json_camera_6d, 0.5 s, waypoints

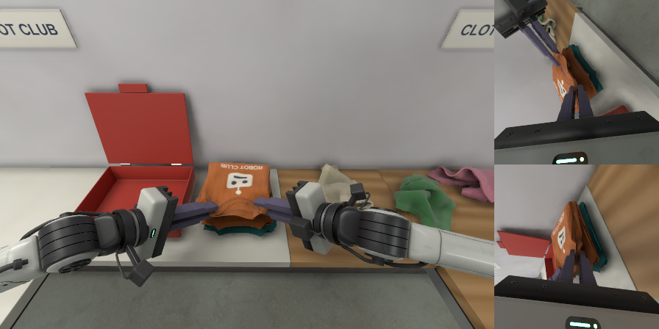R 35 98 513, -62 -1 79, 35 89 28, 11. L -86 106 501, 61 -1 79, -35 89 28, 9. Base. Head 0 40. Camera 1249, 0 -76 -64
{"right": {"position": [0.035, 0.098, 0.513], "rotation": [0.705, -0.449, 0.550, 0.350, 0.894, 0.281], "gripper": 0.011}, "left": {"position": [-0.086, 0.106, 0.501], "rotation": [0.710, 0.451, -0.541, -0.353, 0.892, 0.281], "gripper": 0.009}, "base": [0.000, 0.000, 0.000], "head": [-0.001, 0.701]}

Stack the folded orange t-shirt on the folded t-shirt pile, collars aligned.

{"right": {"position": [0.035, 0.103, 0.514], "rotation": [0.705, -0.458, 0.541, 0.358, 0.889, 0.286], "gripper": 0.006}, "left": {"position": [-0.088, 0.111, 0.501], "rotation": [0.709, 0.454, -0.539, -0.353, 0.891, 0.287], "gripper": 0.005}, "base": [0.000, 0.000, 0.000], "head": [-0.002, 0.701]}
